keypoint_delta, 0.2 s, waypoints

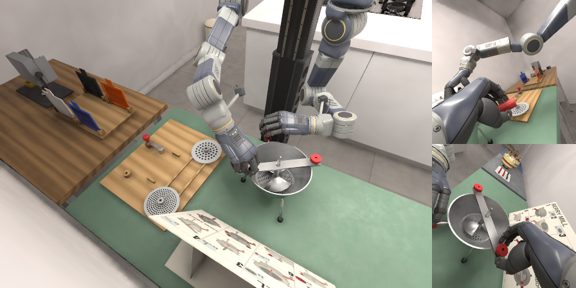R 47 537 377, 0 100 0, 72 0 -69, 32, tips 15 23 125, 24 71 126, 6 70 125, -10 40 64, -22 40 58. L 144 567 554, -70 66 25, 70 70 11, 17, tips 16 -31 124, 21 -63 125, 4 -63 125, -13 -62 122, -28 -61 109. Base. Camera 710, -4 76 65, 100 5 0

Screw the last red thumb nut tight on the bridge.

R500500500503499497496500503t500503500i500497500m500498500r500500502l500500500 L500500500489490498510512502t501489497i500506498m500504498r501503499l500502500 B500500500
